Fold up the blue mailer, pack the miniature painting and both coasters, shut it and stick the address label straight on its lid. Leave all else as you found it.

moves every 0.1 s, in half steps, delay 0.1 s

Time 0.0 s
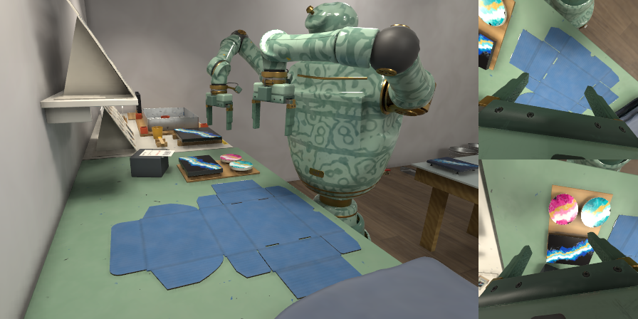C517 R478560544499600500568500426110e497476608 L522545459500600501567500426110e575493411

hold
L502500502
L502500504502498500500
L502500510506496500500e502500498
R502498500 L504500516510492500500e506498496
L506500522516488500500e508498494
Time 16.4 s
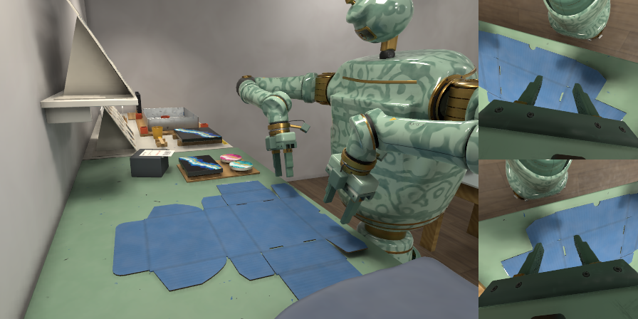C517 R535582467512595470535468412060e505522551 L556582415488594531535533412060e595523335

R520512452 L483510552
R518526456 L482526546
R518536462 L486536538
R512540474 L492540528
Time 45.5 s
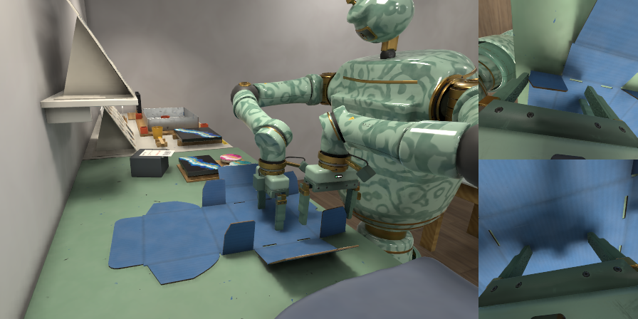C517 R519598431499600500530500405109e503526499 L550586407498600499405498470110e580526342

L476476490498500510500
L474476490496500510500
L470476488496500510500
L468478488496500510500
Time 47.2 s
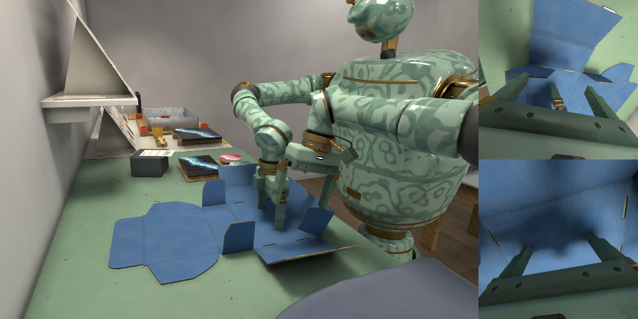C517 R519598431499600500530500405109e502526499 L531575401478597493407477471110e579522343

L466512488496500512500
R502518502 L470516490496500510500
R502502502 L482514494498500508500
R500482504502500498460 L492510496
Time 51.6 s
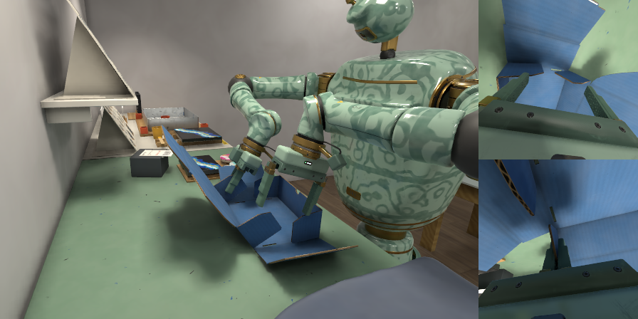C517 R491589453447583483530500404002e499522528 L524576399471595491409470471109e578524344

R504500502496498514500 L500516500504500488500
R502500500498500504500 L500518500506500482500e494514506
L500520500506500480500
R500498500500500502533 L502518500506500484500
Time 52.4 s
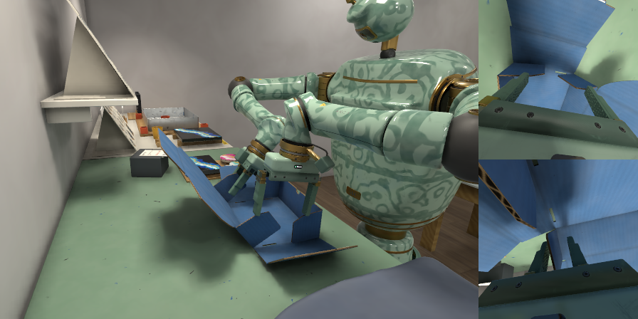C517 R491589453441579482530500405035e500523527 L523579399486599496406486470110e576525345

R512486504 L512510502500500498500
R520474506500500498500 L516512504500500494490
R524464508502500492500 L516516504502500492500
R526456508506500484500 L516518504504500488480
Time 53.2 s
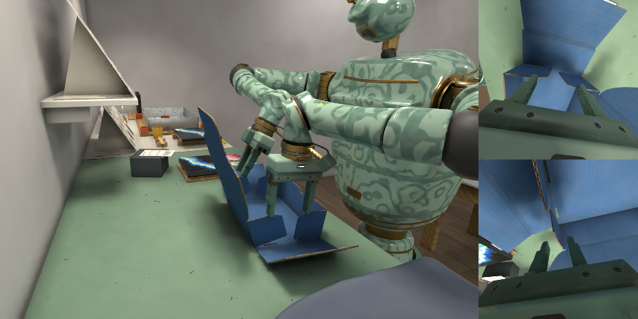C517 R501574460461591488530500405035e501510534 L527579400496600499405496470078e575524346

R511474588510500466500
R497484594510500468500 L502518498502500494495
R485494598510500470500
R477500598510500472500
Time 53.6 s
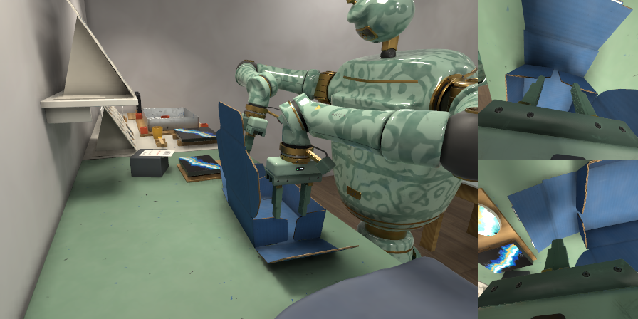C517 R502570480483598494531500405000e508509555 L528580400498600500405498470053e575524346

R475506598510500472500
R479522580510500476500
R487550550506500484500
R494570522504502492500
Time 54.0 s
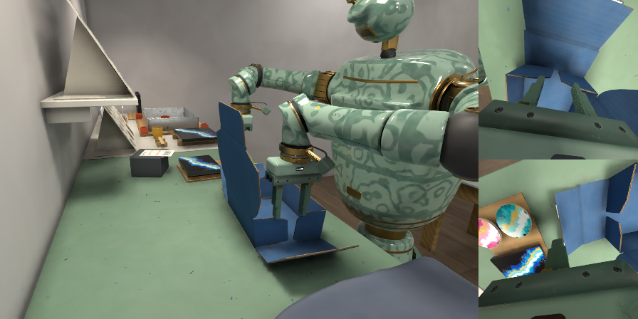C517 R498575496499600499531499405000e514513567 L528580400499600500405499470053e575524346

R498576506
R500558498
R500528498
hold
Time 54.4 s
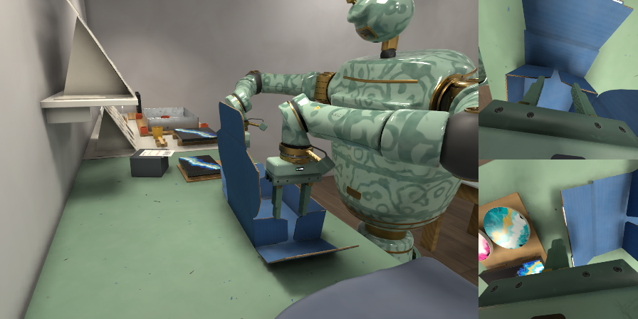C517 R498587497500600500530500405000e513518566 L528580400499600500405499470053e575524346

R498500498
R498500498
L500516498498500500500
L498516500498502502500
L498516500498504504496
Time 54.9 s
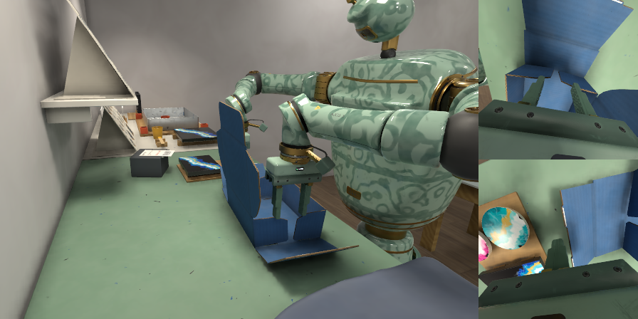C517 R498587497500600500530500405000e513518566 L528580400497600499405497470053e575524346

L500520500498502506500
L500518498500500504494
hold
L500512498500500500500
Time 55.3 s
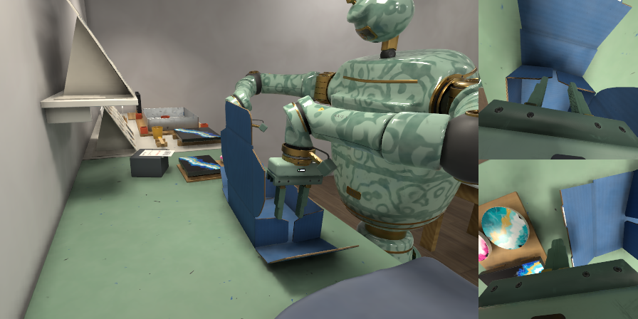C517 R498587497500600500530500405000e513518566 L527581400493600498405493471041e576526345

hold
hold
L502512500
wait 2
R512492486478500492512
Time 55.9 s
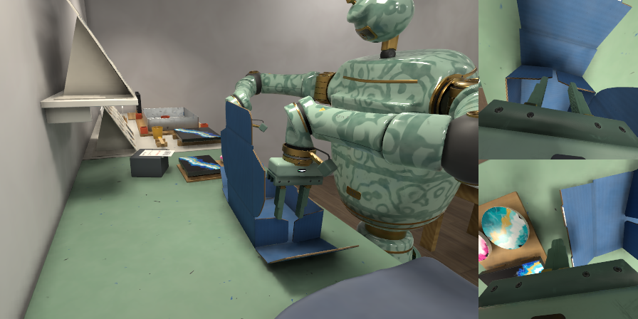C517 R498587497500600500530500405000e513518566 L527581400493600498405493471041e576525345

R524484472454502486540
R524476468444502485500
R518472464444502483530
R512480458444500483500
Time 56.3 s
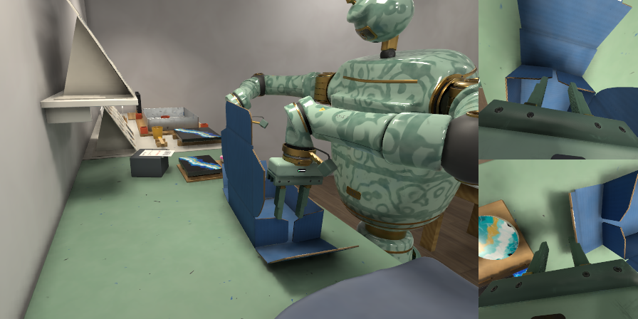C517 R502583491509595469528468409054e522522577 L527581400493600498405493471041e576525345

R512492456444500483500
R514502452450502485500
R513508448460502488500
R515512444472500492500
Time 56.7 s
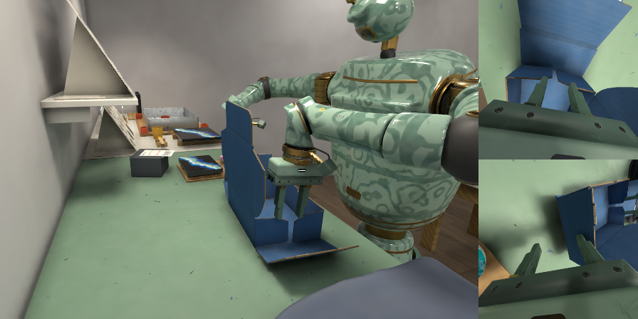C517 R505582482520575436521433428070e526526579 L527581400493600498405493471041e576525345

R515510442480500494493
R517502442486500496500
R517492444492500498492
R517484446
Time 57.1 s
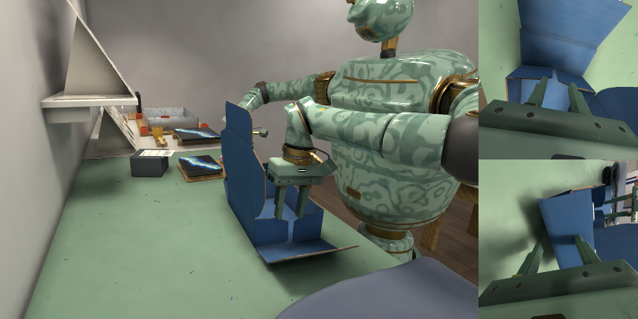C517 R508583470522564426518423439055e521530574 L527581400493600498405493471041e576525345

R517480446504498502500e464490460
R517484446512500504500
R515490446518500504500
R510496466
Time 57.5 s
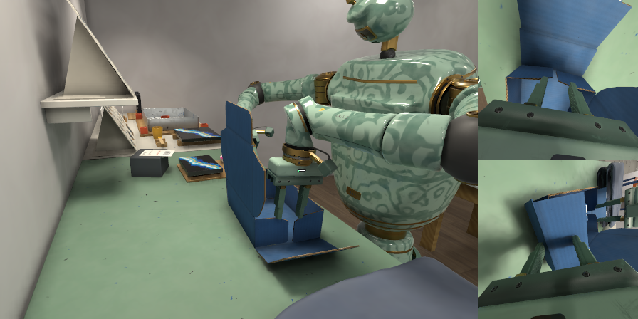C517 R512579458521568430520427435056e513527565 L527581400493600498405493471041e576526345

R502498488504500502500
hold
hold
R504506496520498506500
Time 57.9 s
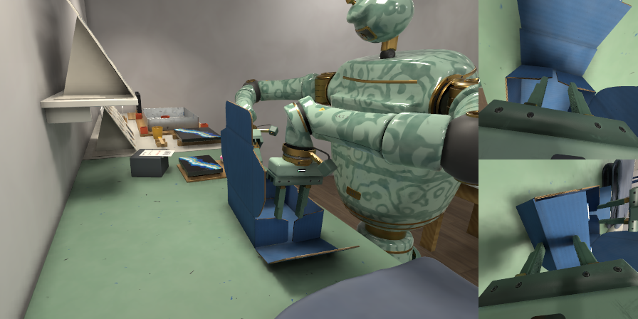C517 R512579455520571432520429432055e512527563 L527581400493600498405493471041e576526345

R504512492540498512500
R504516490548500514500
R502518492548500516497
R496522494544502522500
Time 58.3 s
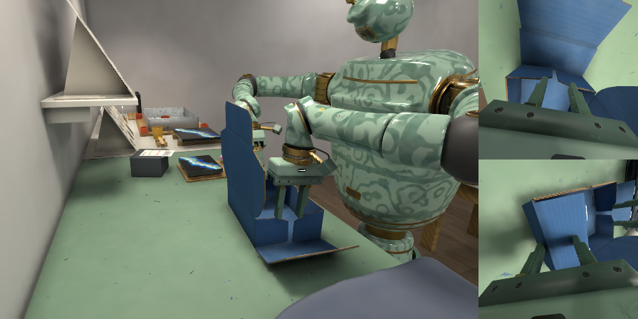C517 R513581454514588455525453416055e504517548 L527581400493600498405493471041e576525345

R490526494538504532494
R486528498532504538500
R482530502528506540500
R478530508520506544500
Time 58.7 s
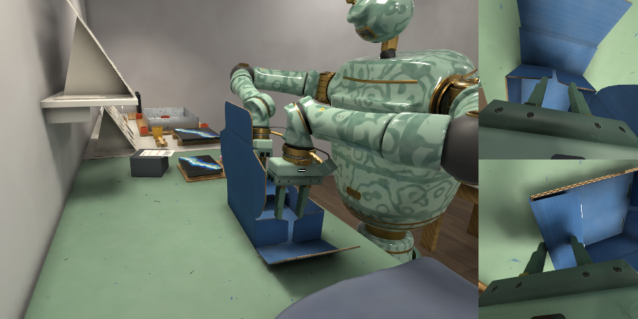C517 R511586454490598480530484406047e500509529 L527581400493600498405493471041e576526345

R472530510514504546500
R472530514504504544500
R472526516494502538500
R484514512494500522500
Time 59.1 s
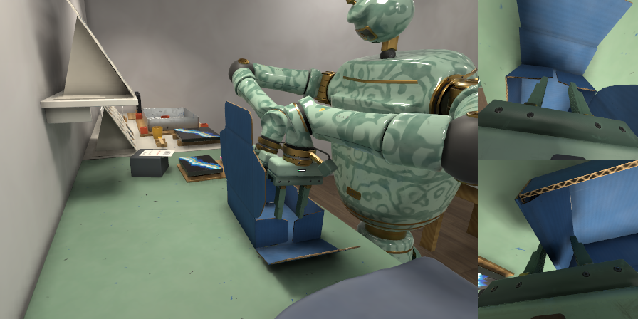C517 R506591456459590487529500404047e500510521 L527581400493600498405493471041e576526345

R494502506498500508460
R496498504
R496496506 L502514500
R498496504
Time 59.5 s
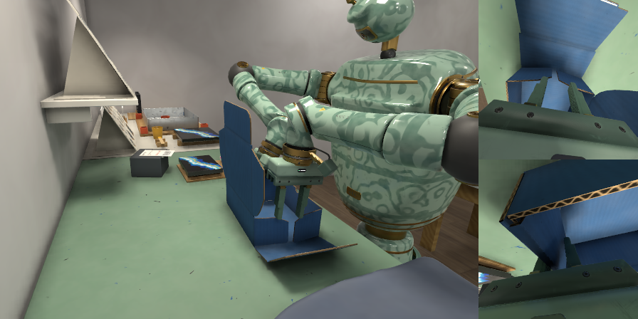C517 R504592457454587484530498404021e500510522 L527581400493600498405493471041e576526345

hold
hold
hold
R500512496
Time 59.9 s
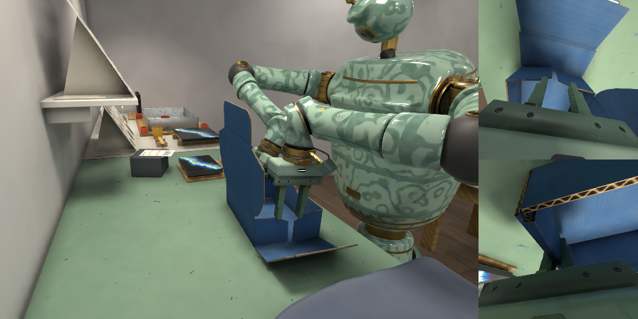C517 R504591458453587485529500404009e500510522 L527581400493600498405493471041e576526345

R502524496
R502534496
R502542496
R502536496
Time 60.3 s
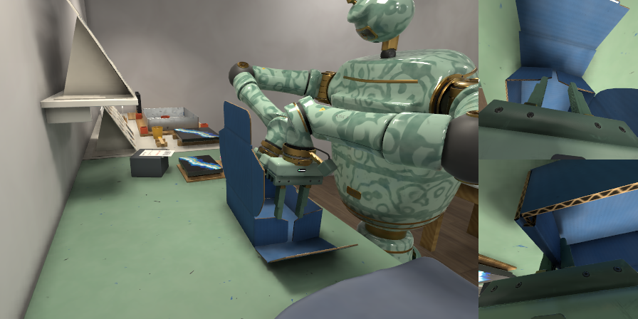C517 R504594458452587485530500405010e499512521 L527581401493600498405492471041e576526346

R500526496
hold
hold
R502512498 L518476488504482492460
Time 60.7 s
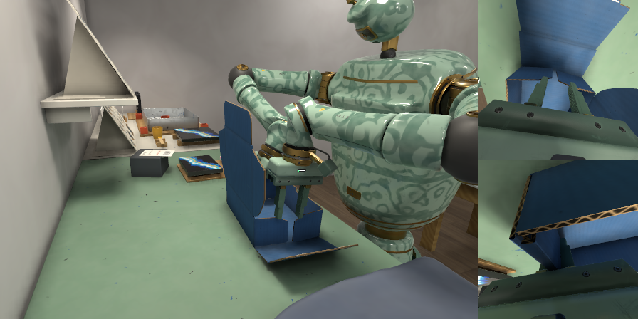C517 R504595458453587486530501405009e499513521 L527581401493600498405492471040e576526346

R504504498 L536444476506462486500
L540444462504444490500
L539468450502434494500
R502502500 L537484444502430498500
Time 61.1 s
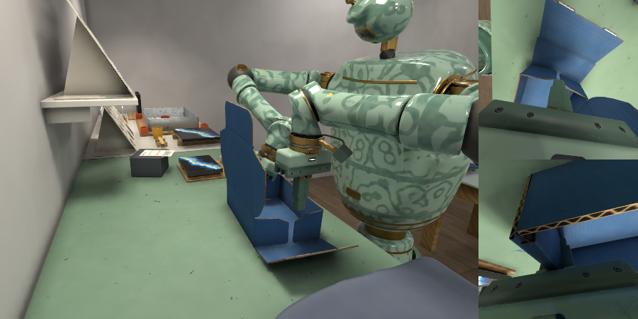C517 R504595457453587486530500404009e499513521 L535572393499600500422500438000e584516340

L533488442500430498500
L527490440500430498500
L517494438500432500500
L509498436500432500500
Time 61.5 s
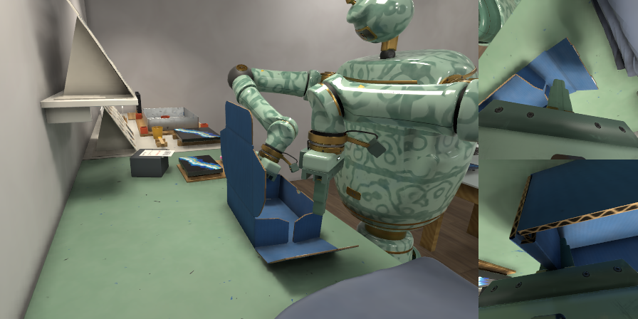C517 R504595457453587485530500404009e499513521 L540570382500600501457500410000e597513335

L503498434500432498500
L499500434498430498500
L499506438498434500500
L500530452500448500500
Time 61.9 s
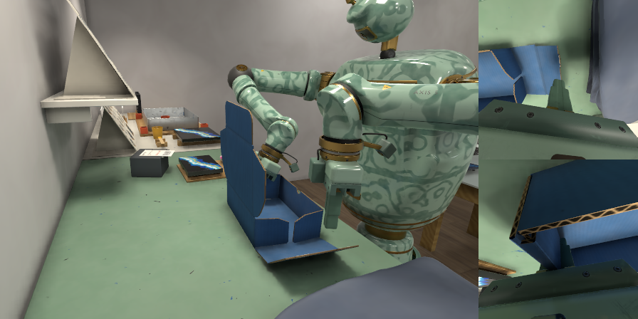C517 R504595457453587485529500404009e499513521 L541570368500600500507500400000e604512333

L500558470500464500500
L498576488500482500500
L498574504504496502512
L494538522522500508500
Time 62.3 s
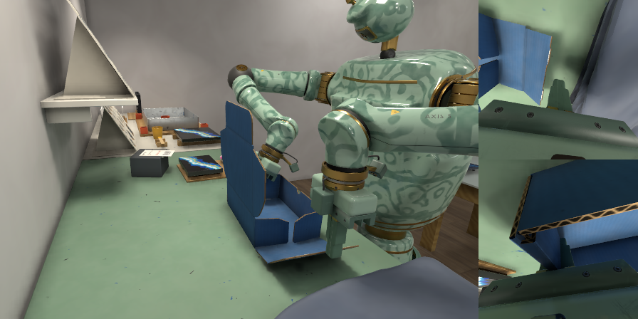C517 R505595457453587485529500404009e499513521 L541583363500600501530501405000e605518332

L490500534542500514540
L490478538554500517500
L490474540556502517530
L488480542556502517500
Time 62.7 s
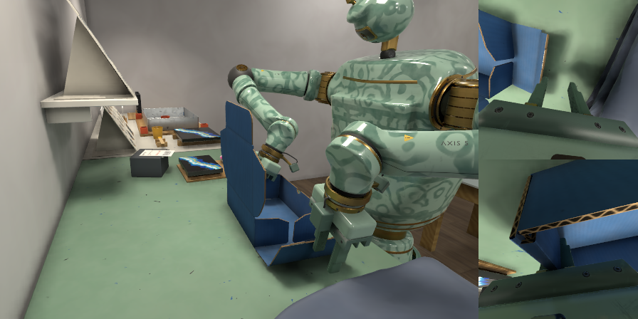C517 R504595457453587485529500404009e499513521 L539582370489593536527538412069e613522331

L488492544554500515500
L487504550548500514500
L485510554540500512500
L485510558530500510500
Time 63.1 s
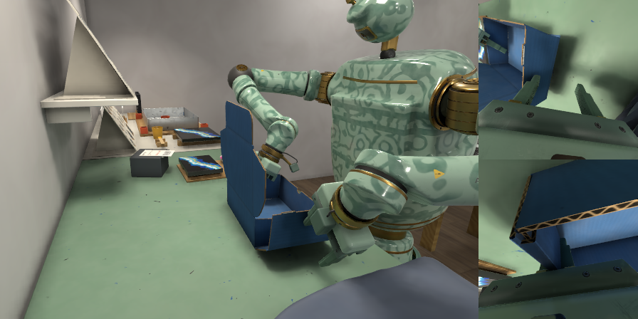C517 R505595457453587485529500404009e499513521 L535582380480573566521569431070e615528331

L485508558520500506493
L485502558514500504500e478510504
L485492558508500502487
L487484556
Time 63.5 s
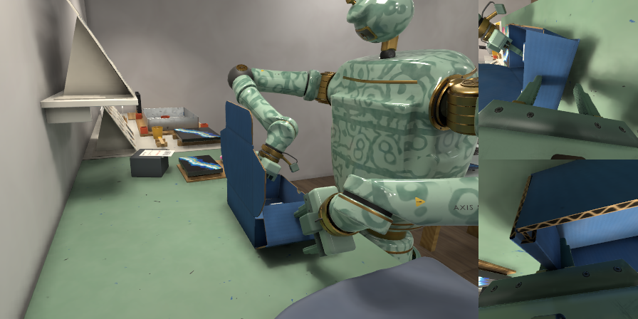C517 R505595457453587485530500405009e499513521 L532583391477564573519577439055e611531332

L487480554496502500500
L485482554488500498500
L485488552484500496500
L490494534488500496500
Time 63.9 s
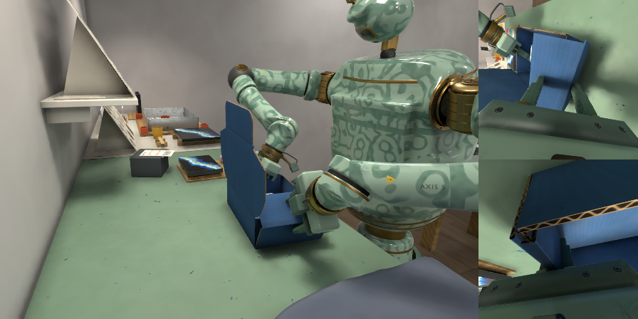C517 R505595457453587485530500405009e499513521 L529579402478568570520574435056e603529333

hold
hold
hold
L500500502
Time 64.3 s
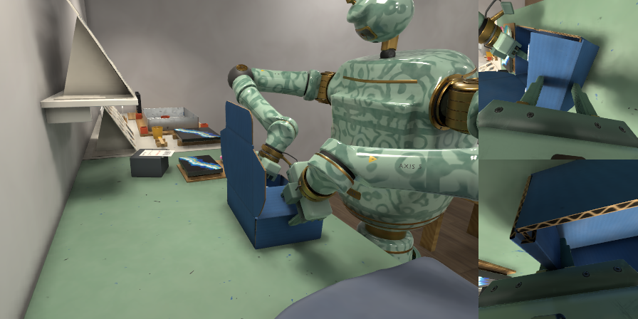C517 R505595457453587485530500404009e499513521 L528579405479571568521571433055e601528334

hold
L500500504498500500500
L500502506496500498500
L498506508486500494500
L498512510468502490500
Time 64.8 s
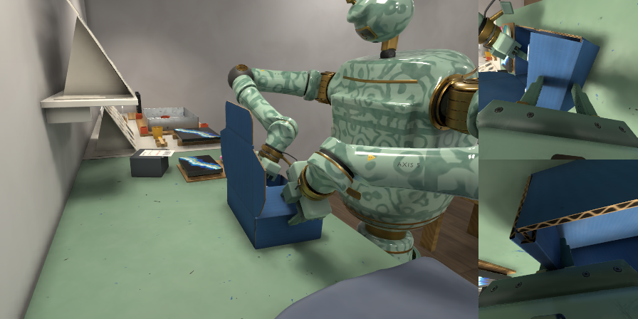C517 R505595457453587485530500404009e499513521 L528579406480573566522569431055e599527334

L498514510456500488497
L498514510452500486500e424446531
L496516506452498492500
L490520502452496502500
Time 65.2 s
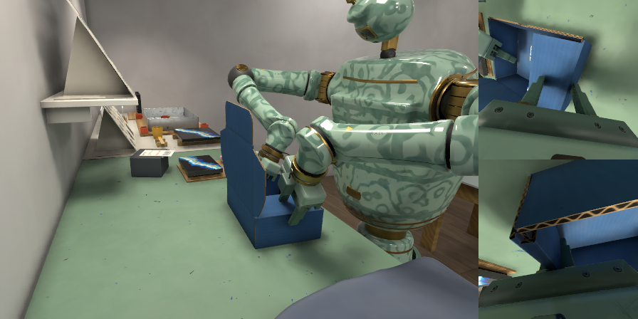C517 R504595458453587486529500404009e499513521 L527582407488593535527537411053e585516340

L486526496454496512494
L486528490456494518500
L484530486458494524500
R500502498500500498500 L484530480462494528500
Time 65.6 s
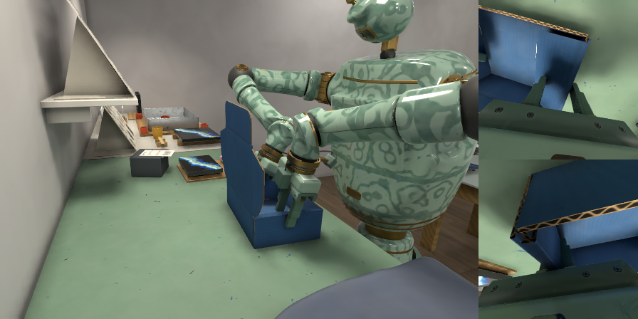C517 R504595458453587486529500404009e499513521 L525586406478597506528512405047e574511347

L486528474470496532500
L488526472482498534500
L490518476490500528500
L496506486496500514500
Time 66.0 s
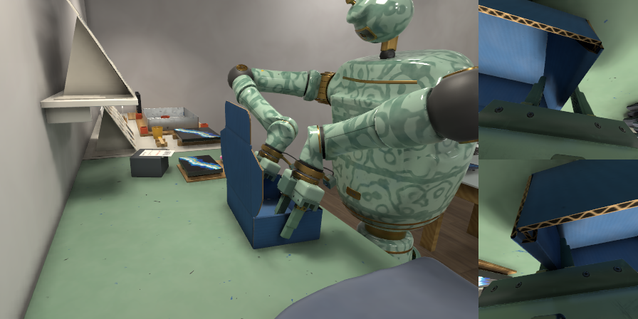C517 R504595457453587486529500404009e499513521 L522593400455588487529500404047e573515347

L500496494498500504460
R502502502 L500494498
L502496490
L502498492
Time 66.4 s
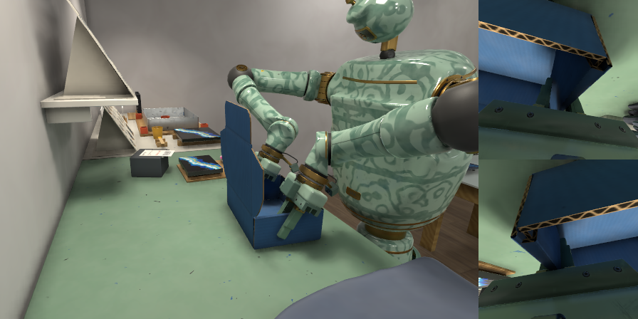C517 R505595457453587486529500404009e499513520 L522592400453588487529502404019e574515347

hold
hold
hold
hold
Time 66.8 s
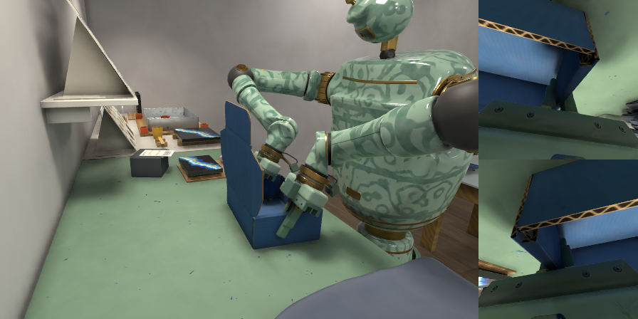C517 R504595457453587486529500404009e499513521 L522592399454588485529499404009e573515347

hold
L500508498
L500520498
L500532498
L500540500
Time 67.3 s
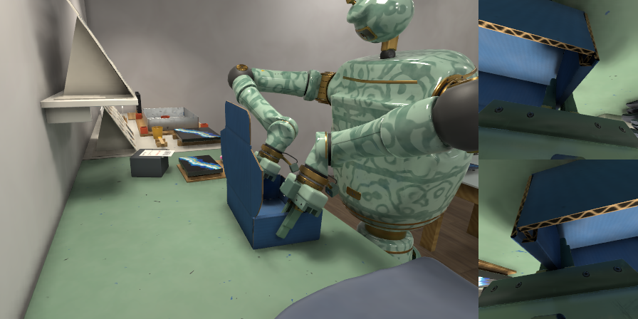C517 R504595457453587486529500404009e499513520 L522592399453587485529499404010e573516347

L502536498
L502528498
hold
hold
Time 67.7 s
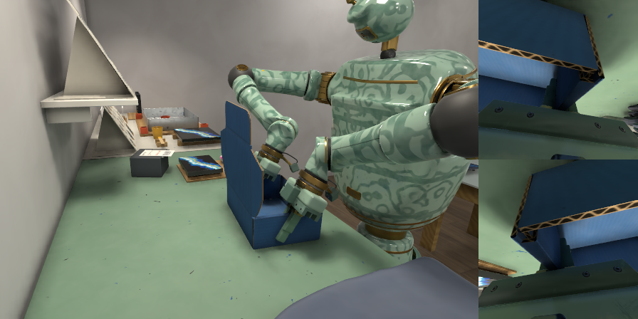C517 R505595457453587486529500404009e499513520 L522595399453587485528499404009e573518347

R502498500500498500531 L500508500502498500530
R504496498 L500498500
L500494500
R504490500500500498500 L502486502502500498500
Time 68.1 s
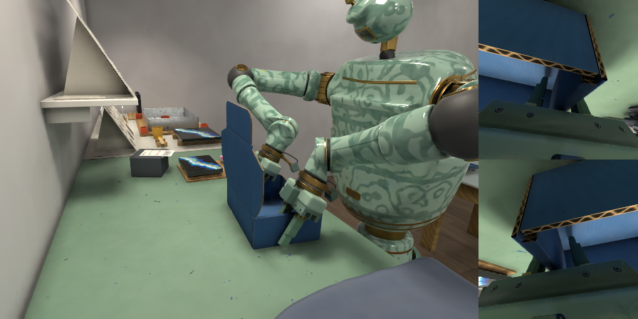C517 R505595457454588486529500404040e499512520 L522594399454587486529500404039e573517347

R508460504504500486500 L510460502504500486500
R514426508508500474500 L520428502508498474500
R518408512510498468500 L526412506510498468500
R520408514512498466500 L530410508510498466500
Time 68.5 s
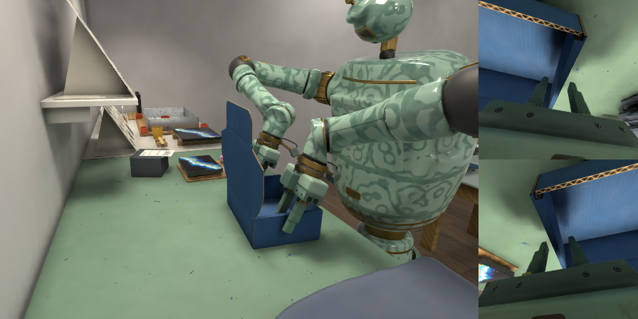C517 R508579459471595491530500405040e501502526 L526579400470595491530500405039e576506346

R520422518512496466500 L536422512510496464500
R518440524512492466500 L540440514510494464500
R516456530512490466500 L544458518510492466500
R514468530510490470500 L544470518510490470500
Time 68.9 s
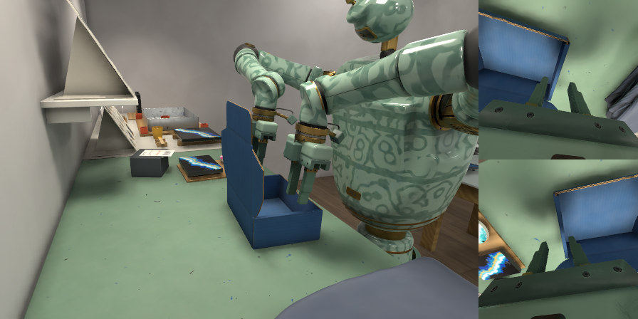C517 R511568463492600497534501406040e504494534 L533569403492600497534500406039e578495348

R510482520506492482500 L528482512506492482500
L512494504
R502498500500500498500 L504498500502500498500
R502500500
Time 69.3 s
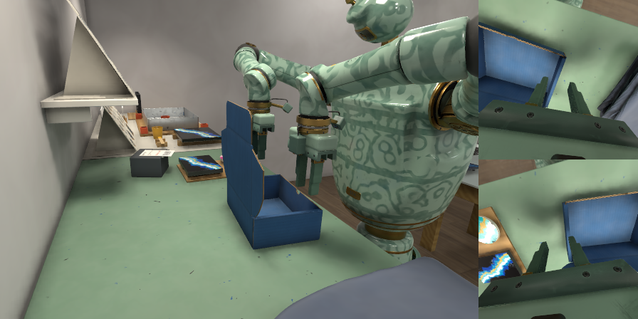C517 R512566466500600500537500407040e505494536 L537566404500600500537501407039e579493349

L500500500
hold
B500496500
B500488500
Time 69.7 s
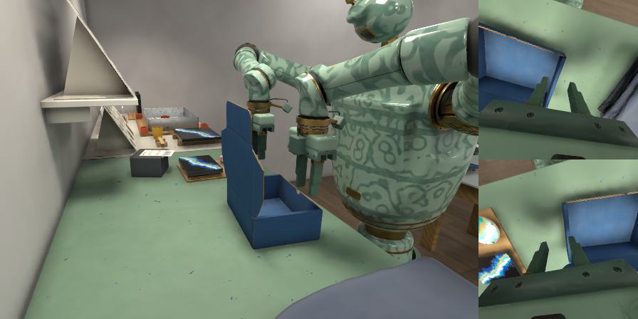C517 R512566466500600500537500407040e505494537 L537566405500600501537501407039e578493349

B501479500
R498500506500500500500 L500498506498500500500 B501470499
B501462499
R500500502 B501456499
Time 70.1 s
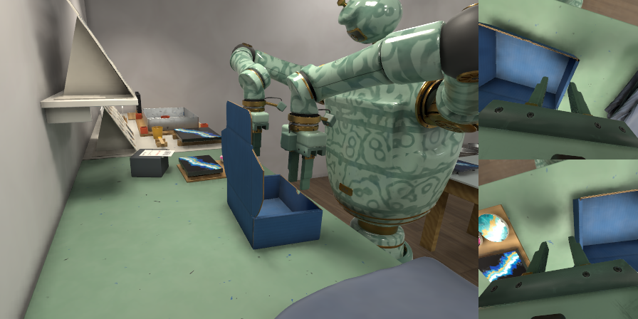C517 R507566478500600500537500407040e500494548 L532566416500600500537500407039e573493361

B502450499
B502445499
B502441499
B502438499
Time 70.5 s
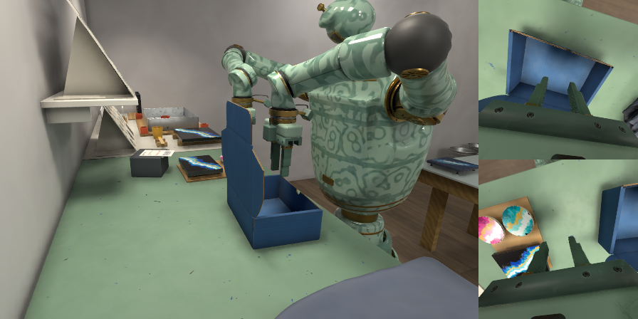C517 R497566502500600500537500407040e491494569 L521566441500600500536500407039e564493382

B502436499
B502436499
B502437498
B502439498
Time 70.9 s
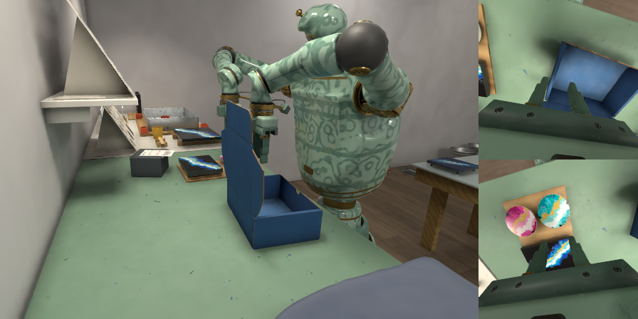C517 R487566525500600500536500407040e481494595 L511566463500600500536500407039e552493407

B501442499
B501447499
B502452499
B502458499
